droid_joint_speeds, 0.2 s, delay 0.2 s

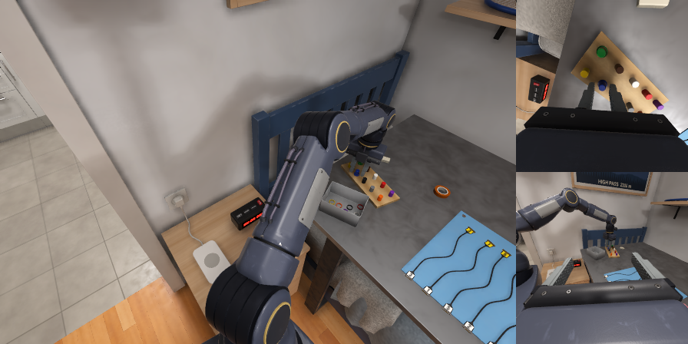R joints 15 16 -2 125 74 74 27, 418 -91 260, 24 97 -7, 96 -23 14, 110. L joints 25 56 5 45 -23 71 12, 623 466 37, 0 0 -100, 49 -87 0, 27. Torso joints 520. Camera 42 72 698, 31 61 -73, 88 -47 -2

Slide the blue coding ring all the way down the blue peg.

[0.00, 0.00, 0.00, 0.00, 0.00, 0.00, 0.00, 0.00, -0.05, -0.59, -0.02, 0.74, -0.02, -0.41, 0.15, 0.75, 0.000]
